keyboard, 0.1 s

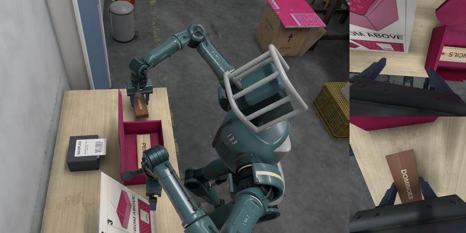R -88 965 882, 0 100 -1, -97 0 -24, 55. L -2 903 428, 0 100 0, 2 0 100, 110. Base. Camera 1014, 6 76 64, 100 -7 0

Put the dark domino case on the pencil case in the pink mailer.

R> d3 r18 s8 e1 x10
